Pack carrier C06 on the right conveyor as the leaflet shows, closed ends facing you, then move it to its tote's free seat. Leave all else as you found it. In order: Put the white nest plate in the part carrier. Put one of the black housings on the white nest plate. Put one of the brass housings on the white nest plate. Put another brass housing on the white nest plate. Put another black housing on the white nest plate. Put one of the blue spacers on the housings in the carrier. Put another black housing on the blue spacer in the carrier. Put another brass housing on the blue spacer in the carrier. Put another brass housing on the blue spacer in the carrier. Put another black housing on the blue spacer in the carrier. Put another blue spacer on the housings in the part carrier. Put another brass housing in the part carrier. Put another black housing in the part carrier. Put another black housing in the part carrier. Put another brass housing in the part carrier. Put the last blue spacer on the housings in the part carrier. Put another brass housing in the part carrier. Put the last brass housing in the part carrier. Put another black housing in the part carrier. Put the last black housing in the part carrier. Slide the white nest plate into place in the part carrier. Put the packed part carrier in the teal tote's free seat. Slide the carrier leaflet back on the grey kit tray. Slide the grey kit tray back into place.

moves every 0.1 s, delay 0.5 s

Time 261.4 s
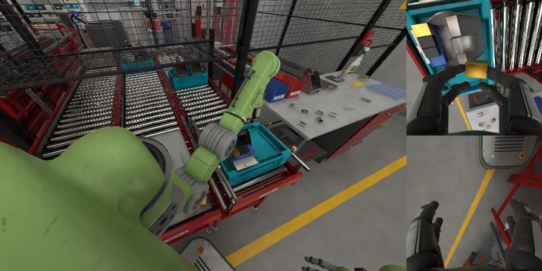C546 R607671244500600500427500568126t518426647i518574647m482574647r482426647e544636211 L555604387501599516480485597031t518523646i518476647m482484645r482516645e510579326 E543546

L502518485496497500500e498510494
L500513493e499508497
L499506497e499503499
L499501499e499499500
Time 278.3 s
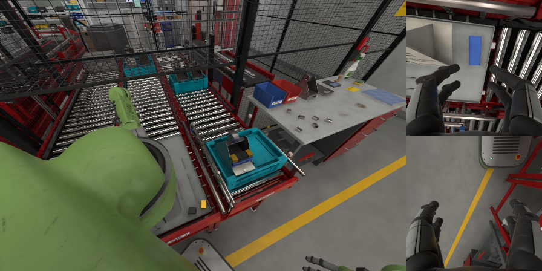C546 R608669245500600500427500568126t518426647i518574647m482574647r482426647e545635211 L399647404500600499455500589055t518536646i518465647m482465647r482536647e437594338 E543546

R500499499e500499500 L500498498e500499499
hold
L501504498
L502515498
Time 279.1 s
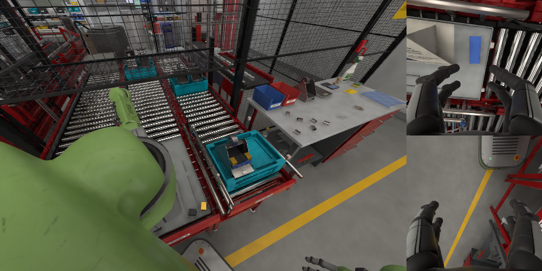C546 R608670244500600500427500568126t518426647i518574647m482574647r482426647e545635210 L399648404500600499455500589055t518536646i518465647m482465647r482536647e437594338 E543546

L500539499
L499533499
L500527498
L500518498
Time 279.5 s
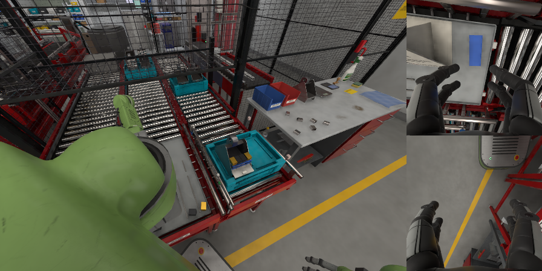C546 R608670245500600500427500568126t518426647i518574647m482574647r482426647e545635211 L399659404500600499455501589055t518536646i518465647m482465647r482536647e438600337 E543546

L500511499
L500504499
hold
hold
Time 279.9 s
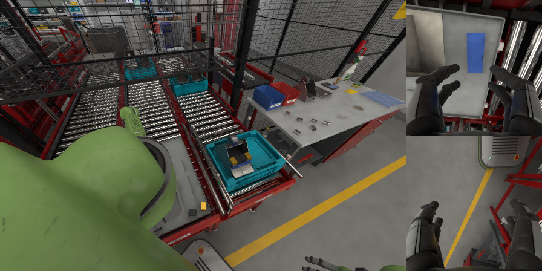C546 R608670245500600500427500568126t518426647i518574647m482574647r482426647e545635210 L400675404500600499455501589055t518536646i518465647m482465647r482536647e437606338 E543546

hold
hold
L500507499
L500515499
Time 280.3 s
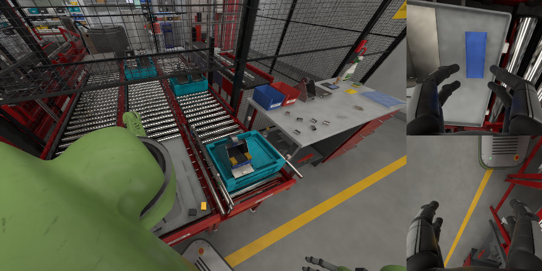C546 R608670245500600500427500568126t518426647i518574647m482574647r482426647e545635211 L399683404500600500455500589055t518536646i518465647m482465647r482536647e437607338 E543546

L500519498
L500519499e497496504
L500517499
L500512499
L501509498
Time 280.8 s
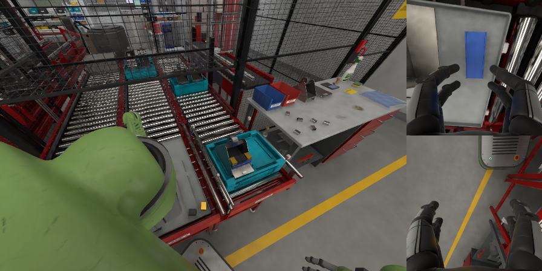C546 R608670245500600500427500568126t518426647i518574647m482574647r482426647e545635211 L399684404500600500455500589055t518536646i518465647m482465647r482536647e437608338 E543546

L501507498501499500500t500497500i500503500m500503500r500497500
Lt500495500i500505500m500505500r500495500
Li500505500m500505500r500495500
Lt500495500i500505500m500505500r500495500
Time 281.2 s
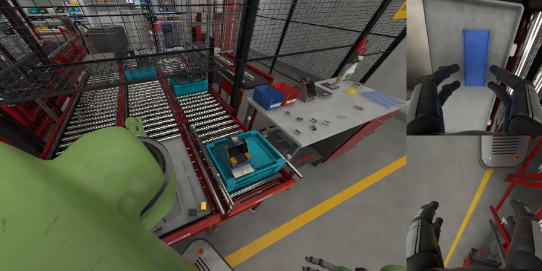C546 R608670245500600500427500568126t518426647i518574647m482574647r482426647e545635210 L399693404500600500455500589055t518536646i518465647m482465647r482536647e436606341 E543546

L500500499t500495500i500505500m500505500r500495500
Lt500501500i500505500m500501500r500499500
Lt500498500i500506499m500506499r500495499
Lt500494498i500511497m500511497r500490497
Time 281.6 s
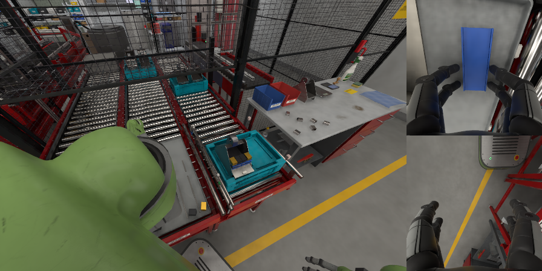C546 R608670245500600500427500568126t518426647i518574647m482574647r482426647e545635211 L400696404500600500454500589052t518534646i518466647m482466647r482534647e435606341 E543546

L500498499t500489497i500514496m500515496r500485496
L499487499
L500473499t500491498i500513497
L505462498500501500500
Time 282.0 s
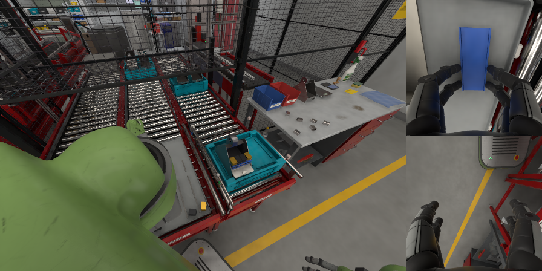C546 R608670245500600500427500568126t518426647i518574647m482574647r482426647e545635211 L399696405500600500454500589047t518531647i518468647m482468647r482531647e435606342 E543546

L513457499500501500500
L527458501501501500500
L540460502502502499500
L548465502502502499500
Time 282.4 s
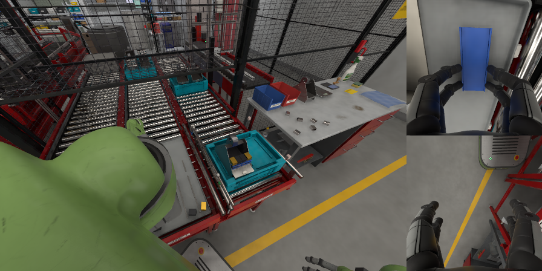C546 R608670245500600500427500568126t518426647i518574647m482574647r482426647e545635210 L399694404500600500454500589044t518530646i518470646m482470646r482530646e436607340 E543546

L553469503501502499500
L555473501501502499500
L555474499
L556475498500501499500
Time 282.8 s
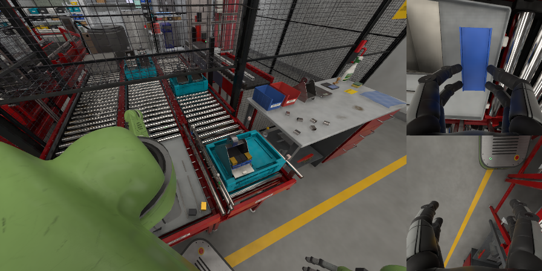C546 R608670245500600500427500568126t518426647i518574647m482574647r482426647e545635211 L406677405500600502455498589044t518530646i518470646m482470646r482530646e442609335 E543546

L557476497
L557476496
L557476495500500499500
L557477495
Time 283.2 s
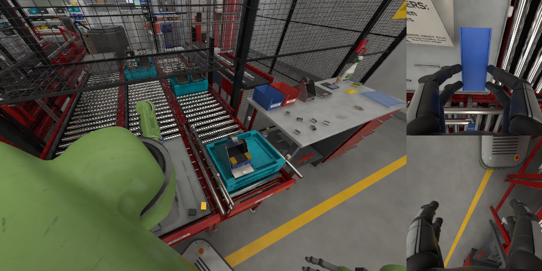C546 R608670245500600500427500568126t518426647i518574647m482574647r482426647e545635211 L428663406500600506458495590044t518530646i518470646m482470646r482530646e453611330 E543546

L553478495
L533486496
L511495498
hold
